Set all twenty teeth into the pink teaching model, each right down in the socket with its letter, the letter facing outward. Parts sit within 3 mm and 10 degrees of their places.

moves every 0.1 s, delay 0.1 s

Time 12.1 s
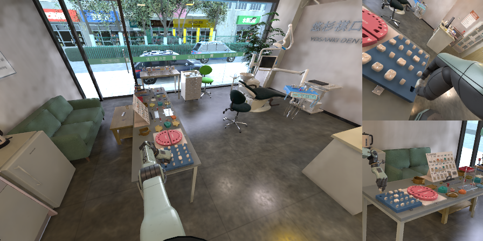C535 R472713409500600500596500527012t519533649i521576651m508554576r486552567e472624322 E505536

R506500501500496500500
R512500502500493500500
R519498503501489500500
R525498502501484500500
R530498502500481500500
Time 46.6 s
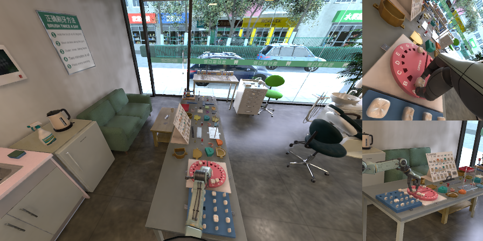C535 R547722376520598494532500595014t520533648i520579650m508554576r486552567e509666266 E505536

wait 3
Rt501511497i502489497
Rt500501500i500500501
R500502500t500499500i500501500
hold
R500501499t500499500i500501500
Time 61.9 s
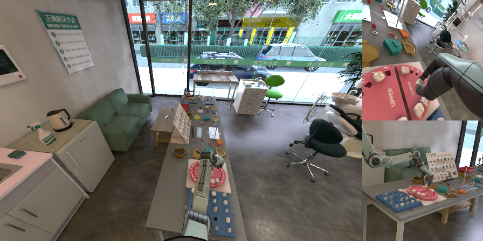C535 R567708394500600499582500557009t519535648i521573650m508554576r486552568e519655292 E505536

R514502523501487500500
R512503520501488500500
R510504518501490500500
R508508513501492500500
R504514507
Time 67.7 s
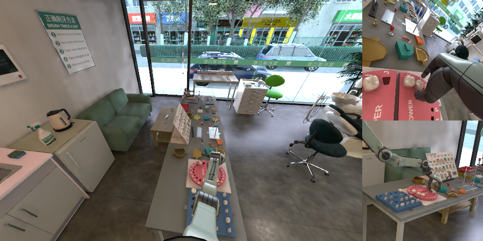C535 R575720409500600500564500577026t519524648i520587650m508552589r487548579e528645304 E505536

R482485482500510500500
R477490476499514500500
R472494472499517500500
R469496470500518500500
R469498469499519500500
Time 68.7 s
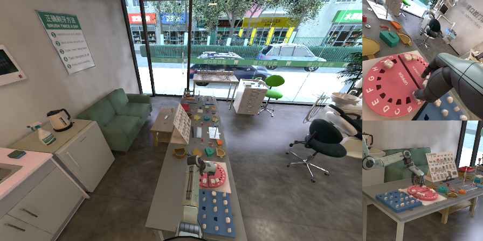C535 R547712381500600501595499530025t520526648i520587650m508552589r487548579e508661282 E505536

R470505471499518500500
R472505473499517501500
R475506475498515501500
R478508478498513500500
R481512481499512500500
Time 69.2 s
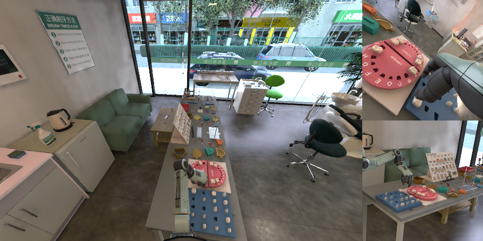C535 R532714365500600501600500497025t520526648i520587650m508552589r487548579e503663275 E505536

R485515485499510501500
R491518492499505501500
R497519498
R500516500
R500512500
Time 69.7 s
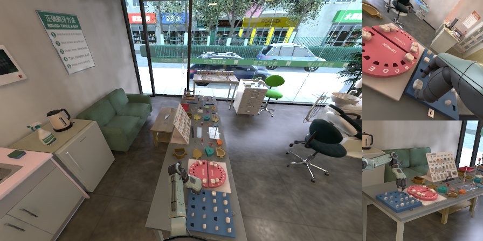C535 R525722358500600500599500484025t520526648i520587650m508552589r487548579e501664274 E505536

R500506500
hold
hold
Rt500502500i500497500
R501500500t500504500i500496500
Ri500496500
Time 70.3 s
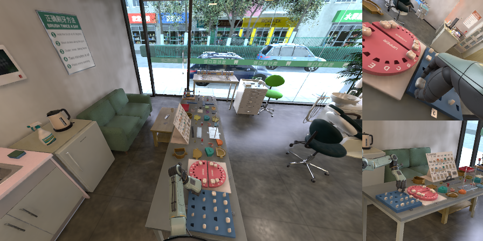C535 R525725358500600500599500484024t520526648i520586650m508552589r487548579e501664274 E505536

Rt500504500i500495500
Ri500495500
Rt499503500i500495500
Rt500499500i500499500
Rt500506499i501494499m500500499r500500499
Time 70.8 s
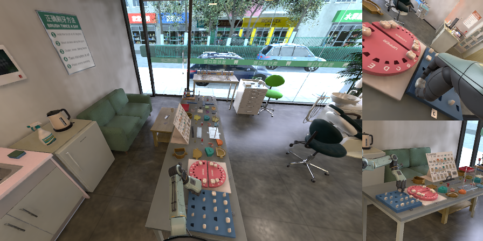C535 R525725358500600500599500484017t520530649i520580650m508552589r487548579e501664274 E505536

Rt501512497i502488496m500499496r500500497
Rt501516496i502484495r500500496
R500497499m500500496
R500493499t501516496i502485496m500500496r500500497
R500488500t502516496m500500496r500500497
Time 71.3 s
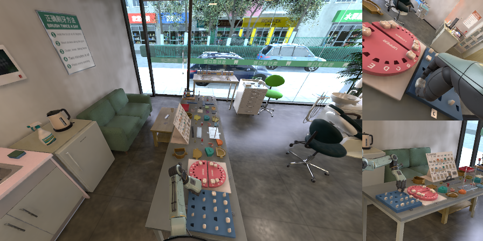C535 R525725358500600500599500484014t519531648i520578649m508552585r487548576e501664273 E505536

R500482500m500500496r500500497
R502480505500496500500m500500496r500501497
R506481513500489500500m500500496r500501497
R510483521500483500500
R512487526500479500500m500501498r500501497
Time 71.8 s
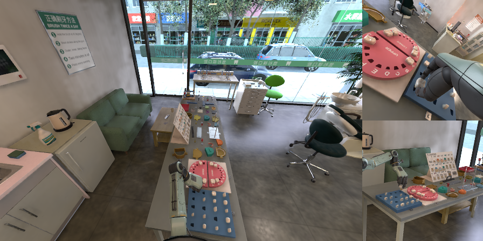C535 R527716361500600500600500492014t520532648i520579650m508552579r487549571e501664274 E505536

R514490530500476500500
R516491532501473500500
R517492535501470500500m500501499r500502499
R517493536501469500500
R517495537501469500500
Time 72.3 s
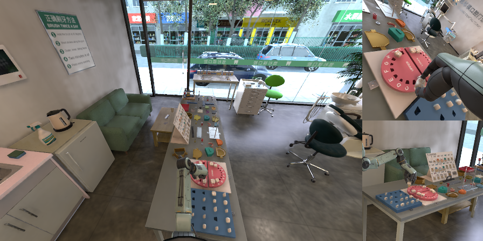C535 R535710378500600499592501539015t520532648i520579650m508553577r486551568e505663277 E505536

R517497536501469500500
R516497535501470500500
R515498533502472500500
R515498531502474500500
R514499529501476501500
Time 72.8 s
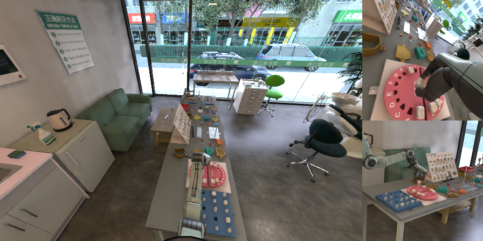C535 R543708396500600498560501580015t520532648i520579650m508554576r486552567e513658287 E505536

R512501527501478501500
R511502524501480500500
R509503521501482500500
R508505518501485501500
R506509513501489501500
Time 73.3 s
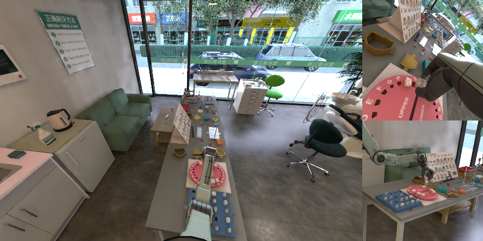C535 R550708412501600499518501598015t520532648i520579650m508554576r486552567e522649300 E505536

R503514507501494501500
R500516503500497500500
R500514500500499500500
R499509500
hold
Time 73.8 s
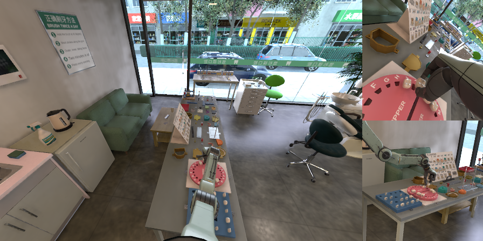C535 R552715416500600499506501600015t520532648i520579650m508554576r486552567e526644306 E505536

hold
hold
hold
R500503500t503520495i503480494
R499505500t503522494i503479494
R499506500
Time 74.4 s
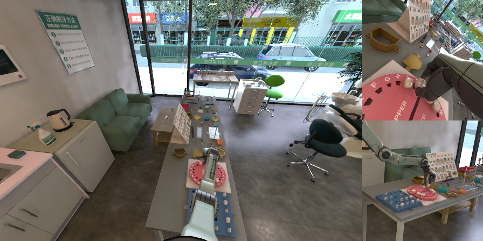C535 R552717416500600500506500600015t520532648i520579650m508554576r486552567e526644306 E505536

R500507500
R500508500
R500508500
R500508499
R500508499
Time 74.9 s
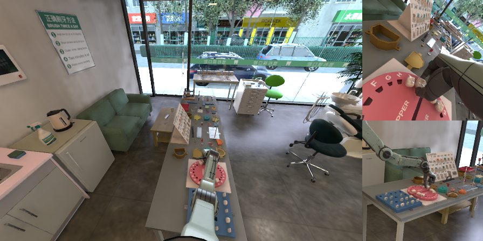C535 R552721416500600500506500600015t520532648i520578650m508554576r486552567e526643307 E505536

R499511499
R499513500
hold
R500504499
hold
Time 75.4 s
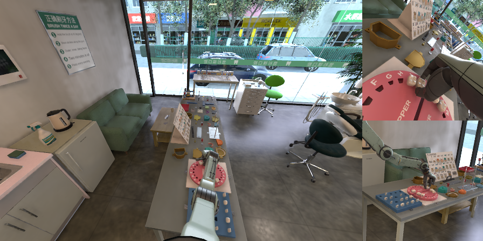C535 R552724416500600500506500600015t520532648i520578650m508554576r486552567e527642309 E505536

hold
Rt501512497i501489497
R500503499t500501500i500500501
Rt500499500i500501500
R500502499
R500501500t500499500i500500499
R500499500t500499500i500501500
R500492499t500495500i499505500m500500501r500500501
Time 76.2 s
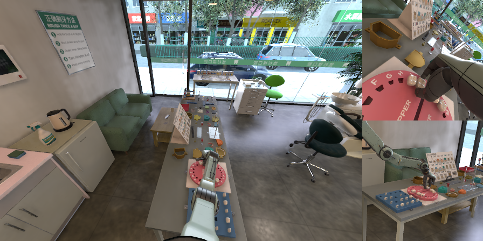C535 R552724416500600500506500600018t520529648i520580650m508554576r486552567e527642308 E505536

R500485499t500494500i499508500m500499506r500498505
R500481495500497499500t500496500i500506500m500500507r500497508
R501481489500492499500t500499500m500500507r500497508
R502485480500486499500t500501500i500499500m499500507r500499506
R504490472500481498500i500499500m499499506r500500504
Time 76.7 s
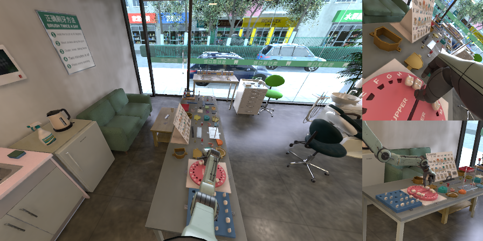C535 R552716414501600500501500600027t520524648i520588650m508553583r487549575e526646304 E505536

R504493466500477497500
R505495462500474497500m500500502r500500502
R505497458501472497500
R505499456501471497500
R505500455501470497500
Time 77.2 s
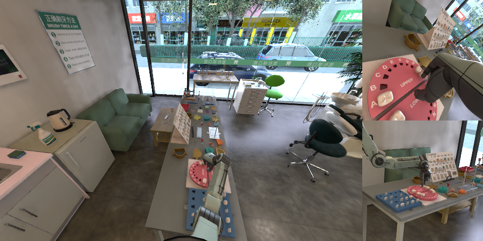C535 R555712395507600504457499590025t520525648i520587650m508552589r487549580e528653291 E505536

R506501456502470497500
R506502459502472498500
R505504461501474499500
R505504465501476499500
R505505467502477499500
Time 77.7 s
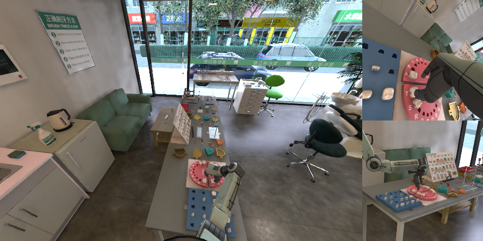C535 R557712372509599513417500556025t520525648i520587650m508552589r487549580e531657281 E505536

R504507470502480499500
R504509473501482499500
R504512478500485500500
R503516483500489500500
R502518491500494500500
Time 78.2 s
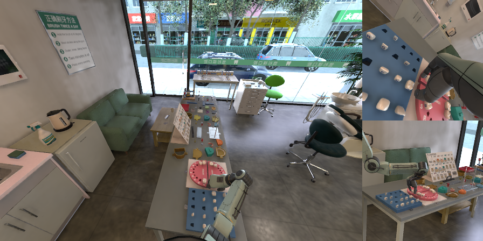C535 R560716356504598520402500522025t520525648i520587650m508552589r487549580e532658278 E505536

R500518497
R500514500
R500510500
R500506500
hold
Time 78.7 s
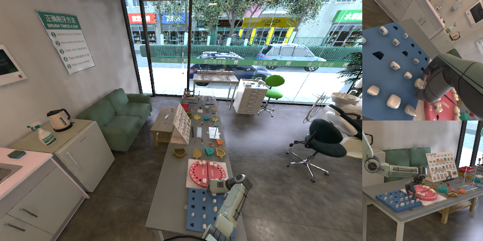C535 R560725354503598520401500517025t520525648i520587650m508552589r487549580e533658278 E505536

hold
hold
Rt500503500i500496500
R499499500t500504500i500495500
Ri500495500
Rt499504500i500495500
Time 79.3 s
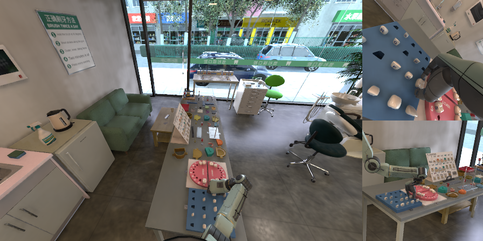C535 R560725354503598520401500517021t520527648i520584650m508552589r487549580e533658278 E505536

R500500501i500495500
Rt500503500i501494500
Rt500503500i501494500
Rt500504500i500494500
Rt500503500i500496499
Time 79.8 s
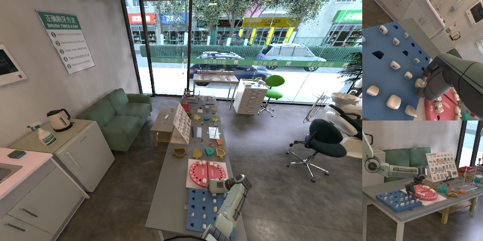C535 R560725354503598520401500517014t519531649i521577651m508552589r487549580e533658278 E505536

Rt501509498i501491497m500500497r500500497
Rt501515496i502485495m500500496r500500496
Rt502517495
R500497500t502518495i503483495m500500496r500500497
R500493500m500500496r500500497
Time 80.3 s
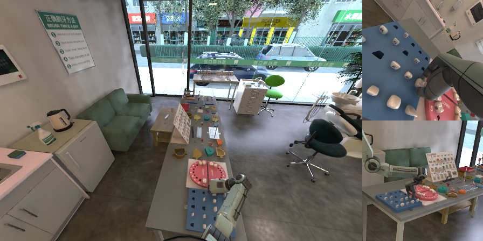C535 R560725354503598520401500517012t519533648i521576650m508553586r487549576e533658278 E505536

R500487500m500500496r500500497
R499482499t501516496m500500496r500501497
R498480502500504500500m500500496r500501497
R495481506500512500500
R493485508500519500500t502517496m500500497r500501497
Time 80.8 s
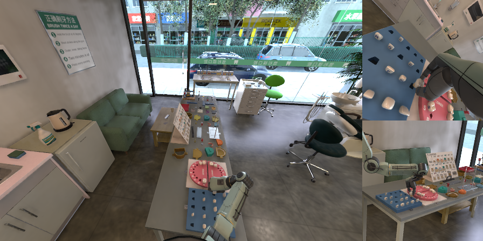C535 R559717355505598520402500522012t519533648i521575650m508553579r487550571e532658277 E505536

R491489509500522500500
R489491511500525500500m500501498r500501497
R488492513500529500500
R488493514501531500500
R488493514501531500500
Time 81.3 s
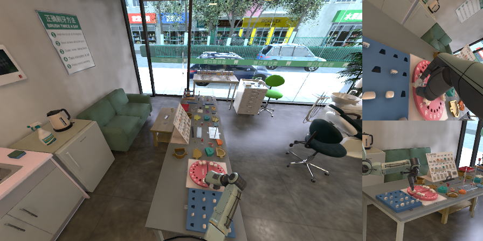C535 R554711361513598515424500565012t519533648i521576650m508554576r487551567e523663269 E505536

R488494514501531499500
R489496514501530499500
R489497514501529500500
R489498514501528500500
R490498513500528499500
